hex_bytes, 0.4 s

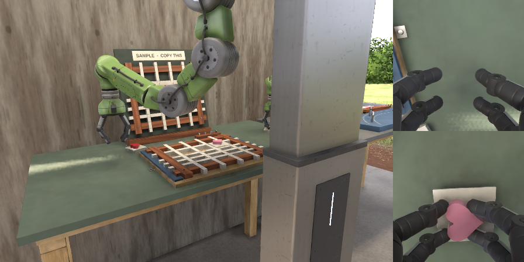R 425 340 1433, 0 100 -1, -93 1 37, 18, tips 19 -17 146, 18 17 145, -18 17 145, -18 -17 145. L -310 245 922, 0 100 0, -93 0 -36, 36, tips 19 26 146, 18 -26 147, -18 -26 147, -18 26 147. Base. Camera 1210, -1 24 97, 100 3 0

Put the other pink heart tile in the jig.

801802746800800800F957F97D68198008418348008448358007C2834800800800800800800B79800800800800800800800800800800800800800800800
